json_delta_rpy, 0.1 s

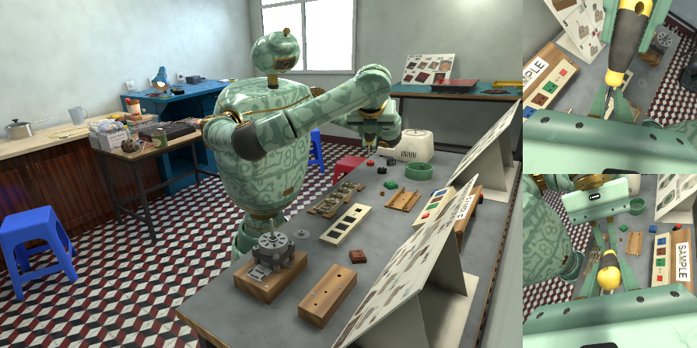R 498 -17 312, -35 62 -70, 87 49 0, 32. L 466 38 256, 31 -55 -77, -87 -49 1, 16. Base. Camera 954 -807 581, -70 60 -39, 67 73 -8

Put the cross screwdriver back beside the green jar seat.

{"right": {"grip": 0.20}, "left": {"position": {"x": -0.3, "y": -0.1, "z": -0.5}, "rotation": {"roll": -0.2, "pitch": -0.1, "yaw": 0.0}, "grip": 0.00}}
